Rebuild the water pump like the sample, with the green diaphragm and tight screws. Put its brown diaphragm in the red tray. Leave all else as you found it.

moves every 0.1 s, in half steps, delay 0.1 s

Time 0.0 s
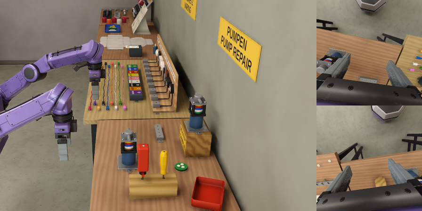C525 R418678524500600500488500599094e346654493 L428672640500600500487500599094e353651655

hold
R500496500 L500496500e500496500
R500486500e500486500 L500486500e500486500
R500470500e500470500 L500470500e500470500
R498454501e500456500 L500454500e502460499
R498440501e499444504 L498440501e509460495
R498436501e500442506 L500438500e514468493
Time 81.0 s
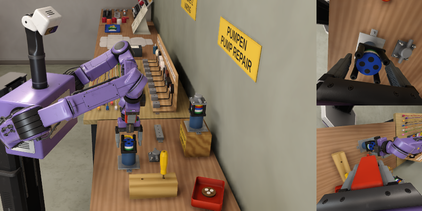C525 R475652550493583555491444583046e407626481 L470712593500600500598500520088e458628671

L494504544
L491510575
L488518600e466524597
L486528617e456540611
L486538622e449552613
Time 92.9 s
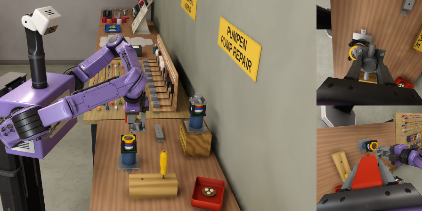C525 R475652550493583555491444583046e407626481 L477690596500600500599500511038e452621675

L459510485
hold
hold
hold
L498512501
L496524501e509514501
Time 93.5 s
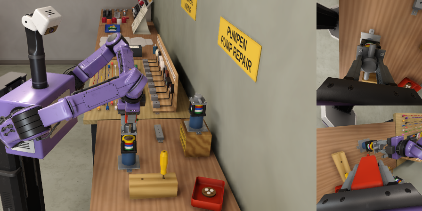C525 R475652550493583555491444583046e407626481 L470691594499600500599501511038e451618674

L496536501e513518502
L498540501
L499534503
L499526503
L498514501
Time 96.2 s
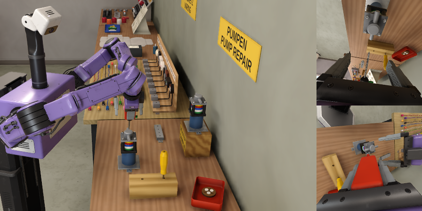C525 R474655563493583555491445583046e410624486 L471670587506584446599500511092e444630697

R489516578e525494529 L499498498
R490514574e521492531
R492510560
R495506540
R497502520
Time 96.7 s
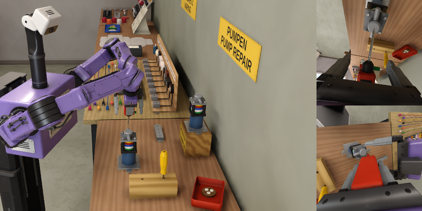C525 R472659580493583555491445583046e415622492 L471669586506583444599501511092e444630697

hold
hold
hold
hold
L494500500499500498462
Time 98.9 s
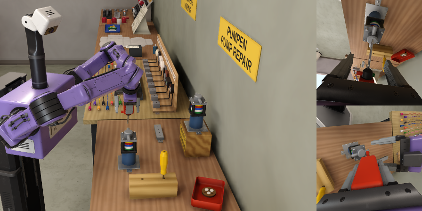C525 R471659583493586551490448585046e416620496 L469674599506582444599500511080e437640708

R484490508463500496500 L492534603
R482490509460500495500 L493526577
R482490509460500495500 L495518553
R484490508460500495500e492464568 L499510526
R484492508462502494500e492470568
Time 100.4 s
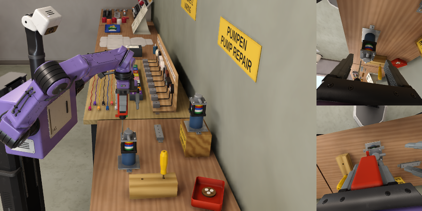C525 R464662587499600500489500599046e413606521 L467681621506583444599500511080e421659720

R500506500
R500514500
R500522500
R500520500499498498500
R500514500
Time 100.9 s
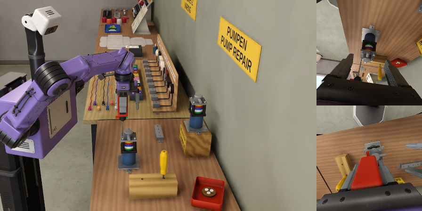C525 R464665587499600499489500599046e414606521 L467681621506583444599500511080e421659720

R500514500
hold
hold
hold
hold
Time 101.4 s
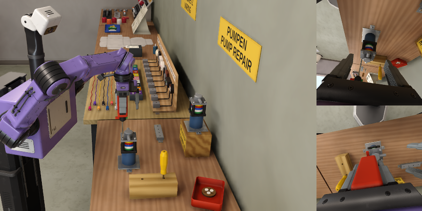C525 R464665587500600499488501599046e414606521 L467681621506583444599500511080e421659720

hold
R502514499
hold
R502514499
hold
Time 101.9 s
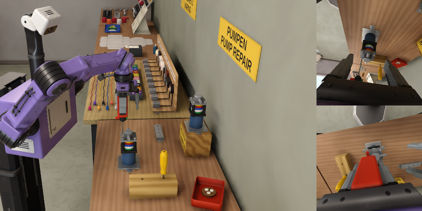C525 R464665587500600499488501599046e414606521 L467681621506583444599500511080e421659720

R502514499
hold
R502514499
hold
R502514499
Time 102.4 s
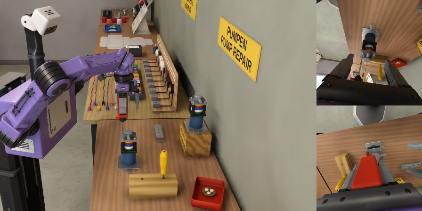C525 R464665587500600499488501599046e414606521 L467681621506583444599500511080e421659720

hold
R502514499
hold
R502514499
hold
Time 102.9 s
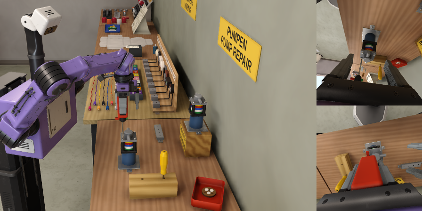C525 R464665587500600499488501599046e414606521 L467681621506583444599500511080e421659720

R502514499
hold
R502514499
hold
hold
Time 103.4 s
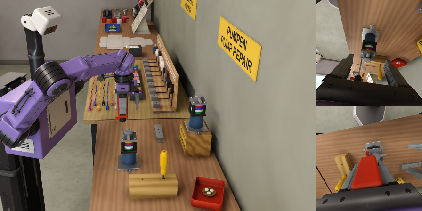C525 R464666587500600499488501599046e414606521 L467681621506583444599500511080e421659720

hold
hold
hold
L500500500
hold
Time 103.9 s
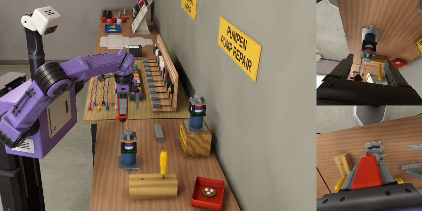C525 R464666587499600499487501599046e414606520 L467681621506583444599500511080e421659720

R500512500
hold
R500512500500504500500
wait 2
R502510499
R502500499
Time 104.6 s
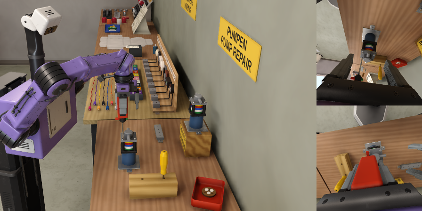C525 R464666587500600499487501599046e414606520 L467681621506583444599500511080e421659720

R503484501
R506456504e495494510
R512430515e496492525
R528428539e510498554
R543470563e528516579
R555504572e539532588
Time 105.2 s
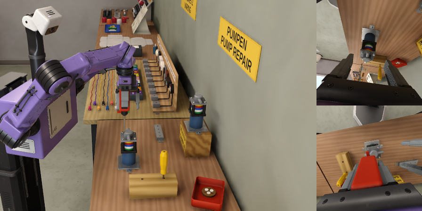C525 R467657589499600500489500599046e414606525 L467681621506583444599500511080e421659720

R555524565
R536532542
R515532518
R501520502
R497510497
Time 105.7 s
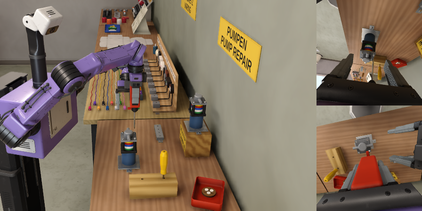C525 R476661602499600499489501599046e421612539 L467681621506583444599500511080e421659720

hold
R500500500
hold
R497498499
R497506499
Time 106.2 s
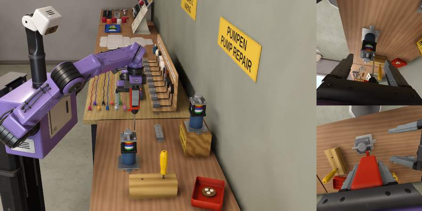C525 R476663601499600499489501599046e421612539 L467681621506583444599500511080e421659720

R497514499
R498520501
R500520500
L500500500
R498514501
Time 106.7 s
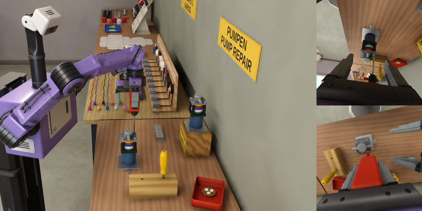C525 R476665601500600499489501599046e421612538 L467681621506583444599500511080e421659720

R500514500
hold
hold
hold
hold
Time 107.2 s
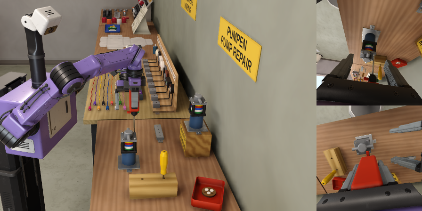C525 R476665601500600499489501599046e421612538 L467681621506583444599500511080e421659720

hold
hold
hold
R500514500
hold
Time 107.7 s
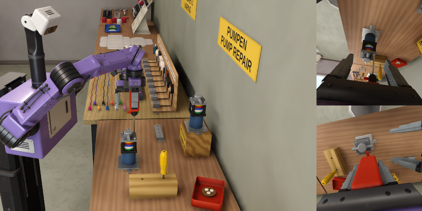C525 R476665601500600499489501599046e421612538 L467681621506583444599500511080e421659720

hold
hold
hold
R500514500
hold
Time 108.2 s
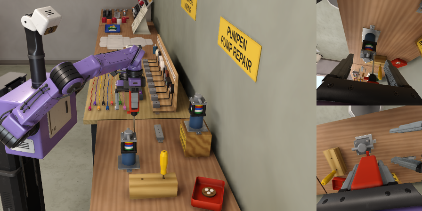C525 R476665601500600500489501599046e421612538 L467681621506583444599500511080e421659720

R500514500
hold
hold
hold
R500514500
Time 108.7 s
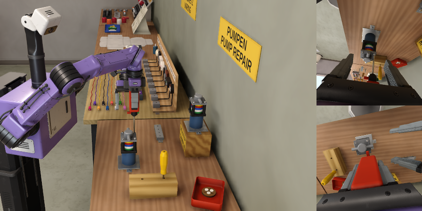C525 R476665601500600500489501599046e421612538 L467681621506583444599500511080e421659720

hold
R500514500
hold
hold
hold
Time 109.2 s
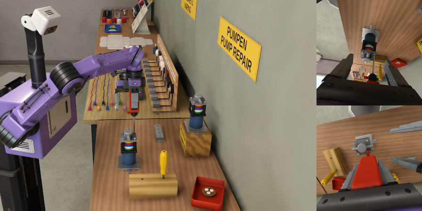C525 R476666601500600500489501599046e421612538 L467681621506583444599500511080e421659720

hold
hold
R500512500501502502500
hold
hold
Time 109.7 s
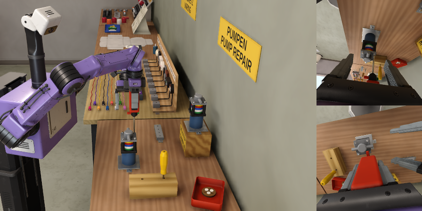C525 R476666601500600499488501599046e421612538 L467681621506583444599500511080e421659720

hold
hold
hold
hold
hold
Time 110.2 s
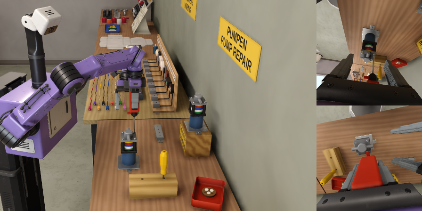C525 R476666601500600499487501599046e421612538 L467681621506583444599500511080e421659720

hold
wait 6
R500510500
R500498500
R498484501
R485460499e491490499
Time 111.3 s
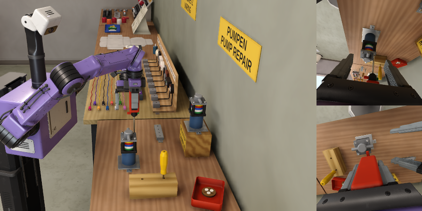C525 R476666601500600500488500599046e421612538 L467681621506583444599500511080e421659720

R467442497
R433444492
R418482489
R435512491
R469526496
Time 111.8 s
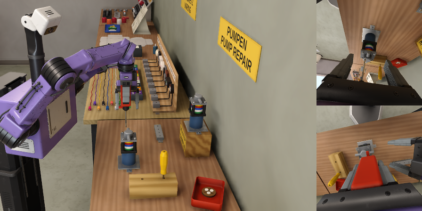C525 R465659600500600500489500599046e416607534 L467680621506583444599500511080e421659720

R494524500
hold
hold
hold
hold
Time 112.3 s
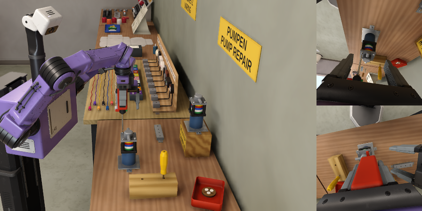C525 R463663600499600500489500599046e414606532 L467681621506583444599500511080e421659720

R499498498
R500504500
R500510500e509506495
R499518498
R499520498
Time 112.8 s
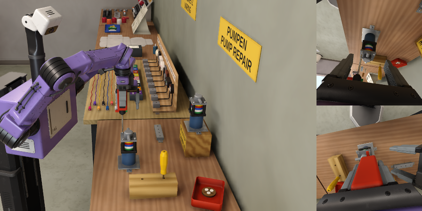C525 R463664600499600500489500599046e415606531 L467681621506583444599500511080e421659720

R499518498
R500514500499500503500
hold
hold
hold
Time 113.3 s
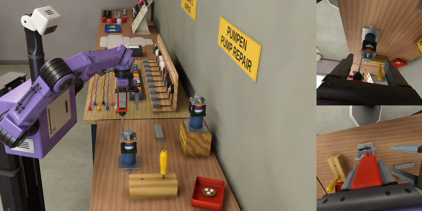C525 R463665600500600500489500599046e416607531 L467681621506583444599500511080e421659720

hold
hold
R499514498
R500514500
hold
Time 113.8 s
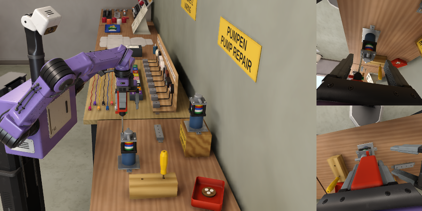C525 R463665600499600500489500599046e416607531 L467681621506583444599500511080e421659720

hold
R499514498
hold
R500514500
R500514500
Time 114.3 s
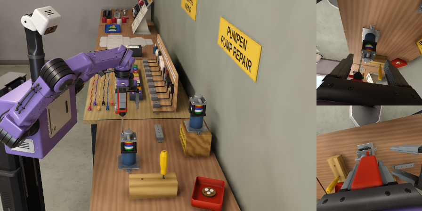C525 R463665600499600500489500599046e416607531 L467681621506583444599500511080e421659720

hold
hold
R499514498
hold
R500514500
